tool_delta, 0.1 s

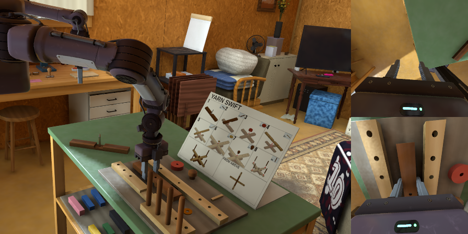R -37 618 1017, 0 100 0, 79 -1 61, 35. L -423 442 1542, 0 100 0, 28 0 -96, 52. Base. Camera 647, 3 36 93, 100 -9 0

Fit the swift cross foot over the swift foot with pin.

R514500483500500503465 L500500500500500500500 B500500500
